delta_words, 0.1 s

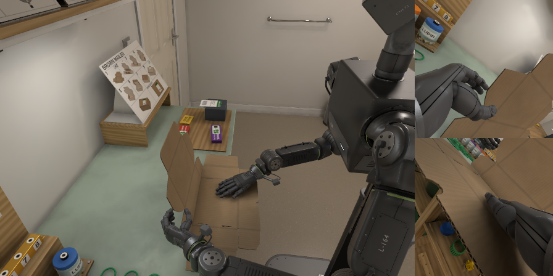R 110 787 740, -31 94 -12, -87 -33 -37, 25, tips 47 87 62, 22 121 81, 4 129 85, -15 121 82, -34 105 70. L -87 615 522, 1 8 100, 99 -11 0, 31, tips 13 -17 104, 17 -61 105, 3 -61 105, -11 -60 102, -23 -61 91. Base. Camera 1599, 0 56 83, 100 1 0

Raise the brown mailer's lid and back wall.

R right 5 up 15 away 1 tipaway 1 tipright 2 close 10t500500500i499497504m500485514r501496504l500500500 L right 23 up 4 near 25 tipnear 7 cw 4 tipleft 1 close 7t500496500i500505500m500503500r500505500l500505500 B500500500
